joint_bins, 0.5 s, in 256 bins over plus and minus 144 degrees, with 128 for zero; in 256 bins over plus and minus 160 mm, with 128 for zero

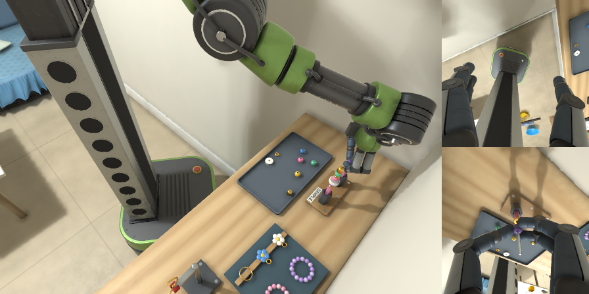R joints 24 27 45 39 -84 73, 564 -361 102, -4 1 -100, -25 -97 0, 5, tips 0 -10 130, 12 11 131, -12 12 131. L joints -29 -19 126 30 -78 131, 319 23 255, 2 -2 -100, 18 -98 2, 126, tips 0 75 145, 12 -74 147, -12 -74 147. Torso joints 842. Base. Camera 202 -733 669, 6 64 -77, 99 -13 -3

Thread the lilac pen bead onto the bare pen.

128 129 126 128 129 127 0 128 128 128 128 128 128 128 128 128 128 128 128 128 128 128 255 128 128 128 128 128 128 128 128 128 128 128 128 128
